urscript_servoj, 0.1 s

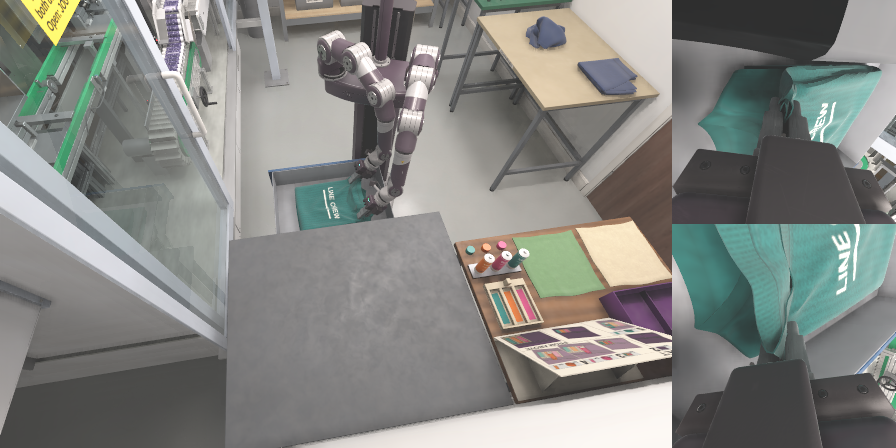R joints -53 80 23 71 123 -41 -97, 338 -22 59, 27 -56 -79, 34 -71 62, 9. L joints -1 84 21 61 -82 -34 113, 525 63 58, 27 -55 -79, 34 -71 61, 9. Torso joints 828. Base. Camera 1328 173 1302, -50 -14 -85, -26 97 -1
servoj([-0.9285, 1.3989, 0.4063, 1.2439, 2.1469, -0.7118, -1.6962]) # right
rq_move(231) # right
servoj([-0.0096, 1.4604, 0.3609, 1.0707, -1.4399, -0.5859, 1.9690]) # left
rq_move(230) # left
set_torso([0.828])
set_base([0.000, 0.000, 0.0000])

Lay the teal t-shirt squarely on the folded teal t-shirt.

servoj([-0.9269, 1.4099, 0.4039, 1.2354, 2.1498, -0.6994, -1.7009]) # right
rq_move(241) # right
servoj([-0.0087, 1.4787, 0.3483, 1.0618, -1.4567, -0.5753, 1.9852]) # left
rq_move(241) # left
